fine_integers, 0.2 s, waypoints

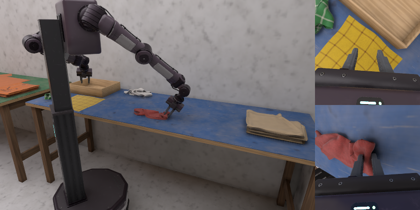R 504 -209 23, -34 41 -85, 53 -66 -53, 18. L 130 421 156, 8 46 -88, 94 -32 -8, 43. Base. Camera -232 -1311 576, 48 81 -35, 86 -51 0
50356,-20941,2291,-24515,-8732,2546,1805,12984,42147,15586,-22547,-15817,-4813,4305,0,0,0

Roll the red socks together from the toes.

50397,-20908,2271,-24972,-8782,2288,913,12950,42140,15586,-22563,-15804,-4845,4305,2,9,-3
